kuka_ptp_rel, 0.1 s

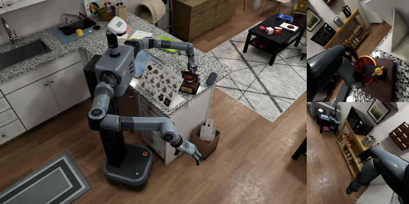R joints 52 93 -52 98 86 -51 20, 628 -446 399, 0 0 -100, 100 7 0, 96, tips 16 -13 122, 29 106 123, 6 107 124, -18 107 121. L joints 1 66 0 79 100 -70 -68, 473 532 172, -1 0 -100, -63 77 1, 27, tips 17 -16 108, 27 -77 109, 6 -43 72, -13 -40 64. Torso joints 925. Base. Camera 686 -1133 1494, -23 66 -71, 95 30 -2

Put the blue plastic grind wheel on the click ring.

R: PTP_REL {A1 -0.03, A2 0.06, A3 0.01, A4 0.04, A5 0.03, A6 0.03, A7 -0.01}
L: PTP_REL {A1 -0.68, A2 0.59, A3 0.69, A4 1.08, A5 0.30, A6 -0.15, A7 0.72}
L: GRIP(28.0)
